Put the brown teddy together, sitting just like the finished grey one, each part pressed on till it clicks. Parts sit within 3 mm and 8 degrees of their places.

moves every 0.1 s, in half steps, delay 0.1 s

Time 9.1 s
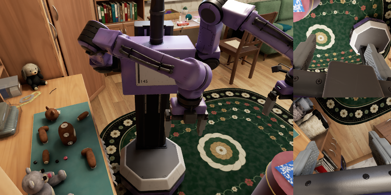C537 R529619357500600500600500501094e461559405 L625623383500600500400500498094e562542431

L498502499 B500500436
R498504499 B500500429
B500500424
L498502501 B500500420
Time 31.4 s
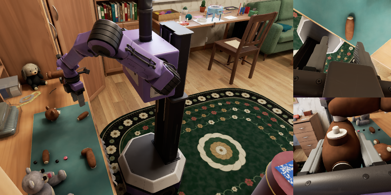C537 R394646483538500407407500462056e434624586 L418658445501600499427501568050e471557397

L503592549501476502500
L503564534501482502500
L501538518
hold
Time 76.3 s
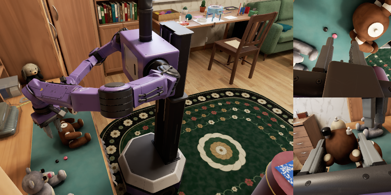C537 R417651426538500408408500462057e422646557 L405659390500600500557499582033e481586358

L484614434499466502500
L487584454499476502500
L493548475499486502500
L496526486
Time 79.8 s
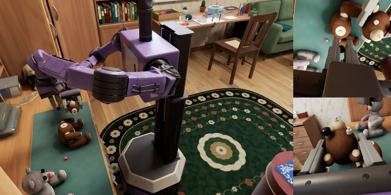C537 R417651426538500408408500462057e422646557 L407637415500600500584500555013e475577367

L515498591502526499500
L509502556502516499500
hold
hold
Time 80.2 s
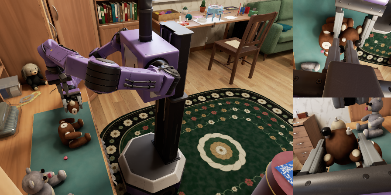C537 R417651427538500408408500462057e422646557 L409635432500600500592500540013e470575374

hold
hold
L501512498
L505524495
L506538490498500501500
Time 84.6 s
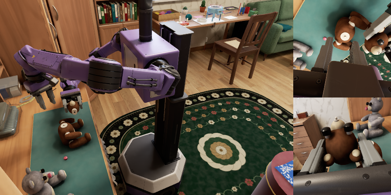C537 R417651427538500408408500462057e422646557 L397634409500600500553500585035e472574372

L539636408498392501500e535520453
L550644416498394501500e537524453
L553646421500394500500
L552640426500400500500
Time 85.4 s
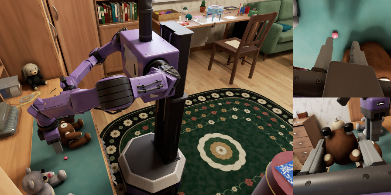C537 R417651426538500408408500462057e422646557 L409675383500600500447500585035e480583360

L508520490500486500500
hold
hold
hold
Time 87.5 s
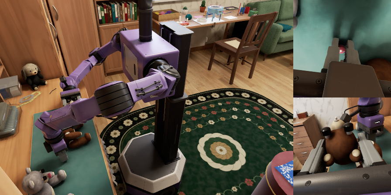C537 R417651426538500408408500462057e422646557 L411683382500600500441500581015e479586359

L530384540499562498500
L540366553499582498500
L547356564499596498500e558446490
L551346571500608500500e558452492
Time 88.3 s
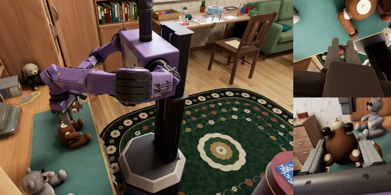C537 R417651426538500408408500462057e422646557 L422642399499600500528500596015e493572357

L481440628499612498500e435482551
L465470636500606500500e414492563
L455486633500596500500e409502569
L462498610501574502500e425508558
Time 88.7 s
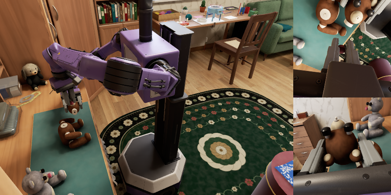C537 R417651426538500408408500462057e422646557 L420632418500600499576500564015e486569363

L470502579502552501500
L484502546502530501500
hold
hold
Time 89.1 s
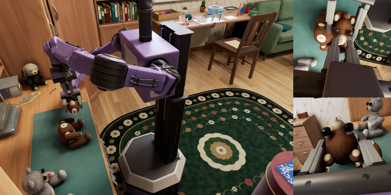C537 R417651427538500408408500462057e422646557 L415632430499600500592500540015e475571371

hold
hold
L501516498
L502530493
L504540491
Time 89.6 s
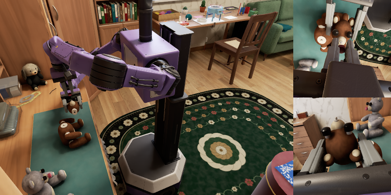C537 R417651426538500408408500462057e422646557 L415632431499600500592501539015e475571371

L504542491
L503534495
L503526497
hold
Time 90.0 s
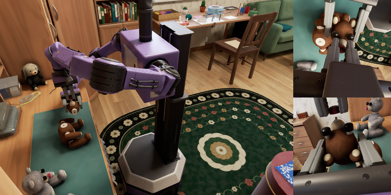C537 R417651426538500408408500462057e422646557 L416638429499600500592500539015e475573370

hold
hold
L500504500
hold
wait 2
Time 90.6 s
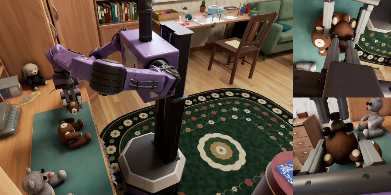C537 R417651426538500408408500462057e422646557 L416639429499600500592501539015e474574370

L500506500
L501510502
L499514502
L499518502
L499520502
L499520502
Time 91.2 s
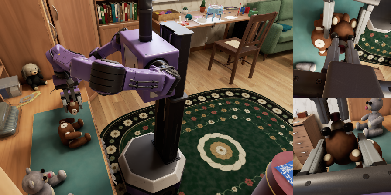C537 R417652427538500408408500462057e422646557 L416640429499600500592501539015e474574370

L501518504
hold
L501508504
L501500502
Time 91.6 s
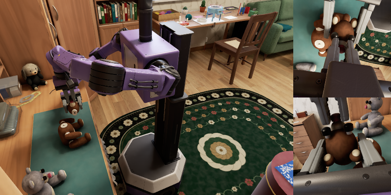C537 R417652427538501407407500462057e422646558 L416641429499600500592501539015e474574370

L502492499e503498497
L502488499e505496496
Le505498496
hold
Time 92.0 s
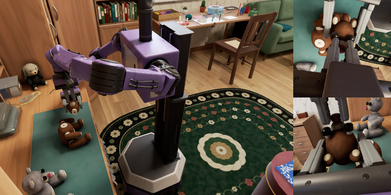C537 R417651427538500408408500462057e422646557 L416640429499600500592501539015e474574370

hold
hold
hold
L500498500500500500510
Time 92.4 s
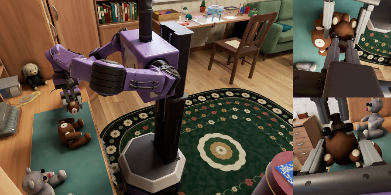C537 R417651427538499408408500462057e422647557 L416639429499600500592501539015e474574370

L500498500500500500509
hold
hold
L500496500
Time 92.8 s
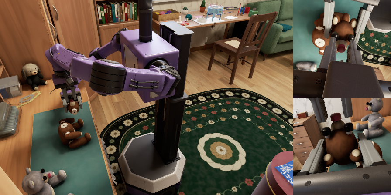C537 R417651426538500408408500462057e421646557 L416639429499600500592501539024e474574370

L502482499
L502472499
L501470498
R498502501502500508500 L508472485
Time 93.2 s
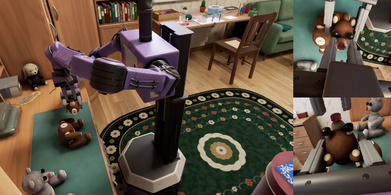C537 R417651426538500408408500462057e421646557 L416635429499600500592501539024e475572370

R496502499507500519500 L517472464
R489500499516496541500 L531470433500500500540e554494456
R484498500525490568500 L547472400500500500540e578502435
R474494503534480592500 L561478373500500500540e599514421
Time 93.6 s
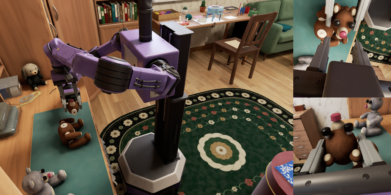C537 R416651426538508408408491461057e420644557 L419631424499600500592501539059e479571367

R468494505542470609500 L567484353499500498530e617522418
R460492507546462616500 L571490350e622532423
R457492510550454613500 L570494354e619538434
R456490512550444607500 L559496376
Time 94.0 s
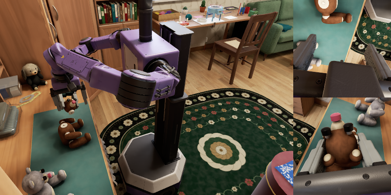C537 R412650427537547420432455442057e410626554 L428628402499600501592501539094e495574355

R456488514552436598500 L547498406
R457486516556426590500 L529500440
R455482518561416585500 L516502469
R458478520564410576500 L506502486
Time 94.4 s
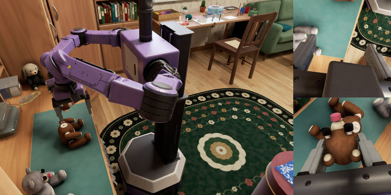C537 R406648429525582449483451414057e404607543 L435627388500600501592500539094e509580348

R458476520566408565500
R465476516559418550500
R473480514549434534500
R484486509535456522500
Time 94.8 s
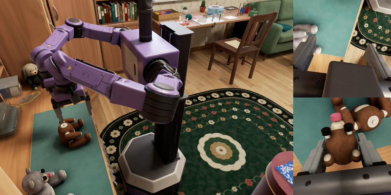C537 R399645432508599487537485408057e405589524 L436627387500600500592500539094e510580348

R491494505520474511500
hold
hold
hold
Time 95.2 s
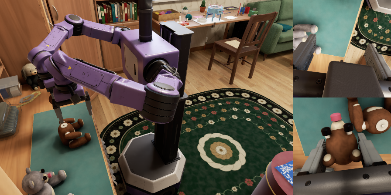C537 R397643433502600500551499414057e407582516 L436627387500600500592500539094e510580348

hold
R510506485
R518510466
R532516435
R542520412
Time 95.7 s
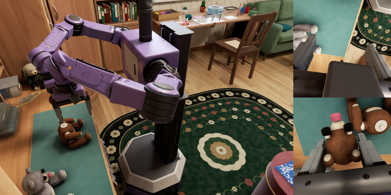C537 R398644431502600500552499414057e408583514 L436627387500600500592500539094e510580348

R551526397501500498500
R551530397
R541534416
R529540440
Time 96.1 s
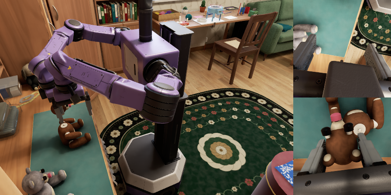C537 R405647417503600501552499414057e411585500 L436627387500600500592500539094e510580348

R516538467
R506536486
R503526495498500501490
R500520500498500501490
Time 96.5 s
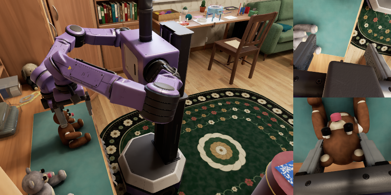C537 R408652409503600501552499414063e414589492 L436627387500600500592500539094e510580348

R500516500500500500490
R500516500500500500490
R500514500502500499490
R500514500502500499490
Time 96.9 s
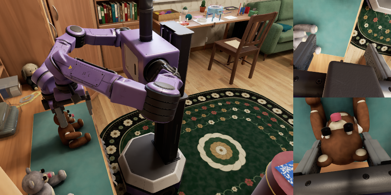C537 R408653409503600500552498414074e414590492 L436627387500600500592500539094e510580348

R500512500501500498490
R501512502499500498490
R501512502499500498490
R501512502500500500490
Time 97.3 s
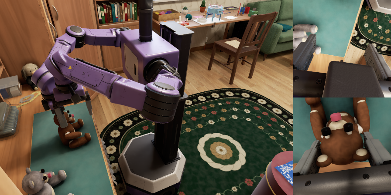C537 R408653409503600500551499414078e414590492 L436627387500600500592500539094e510580348

hold
hold
hold
R500516500
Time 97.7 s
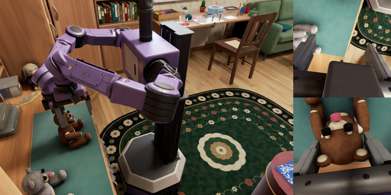C537 R408653409502600500551499414078e414590492 L436627387500600500592500539094e510580348

R500520500
R500526500
R501530502
R501534502
R501536502
hold
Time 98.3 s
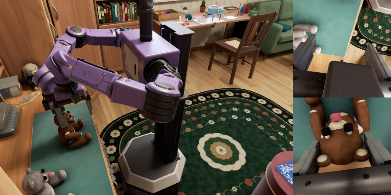C537 R408655409502600499551499414079e414590492 L436627387500600500592500539094e510580348

hold
R501522502
R501514502
R501506502
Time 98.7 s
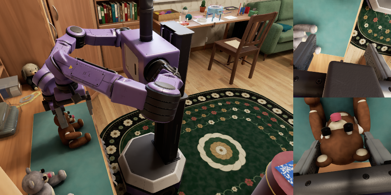C537 R408655409502600499551499414078e414590492 L436627387500600500592500539094e510580348

R501502502
R502500501
hold
hold
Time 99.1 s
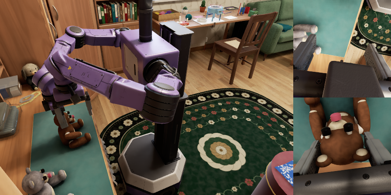C537 R408655409502600500551499414078e414590493 L436627387500600500592500539094e510580348

R502500501501500498500
hold
hold
hold
